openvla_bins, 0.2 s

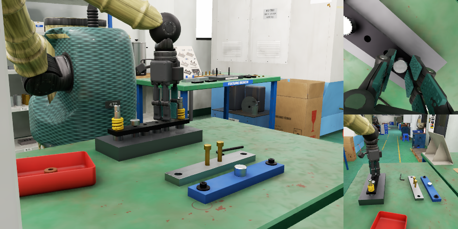R -17 -5 990, 1 98 19, 47 -17 87, 28. Base. Camera 1125, 0 -98 -19

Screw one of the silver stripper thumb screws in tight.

128 128 128 128 45 111 65 128 128 128
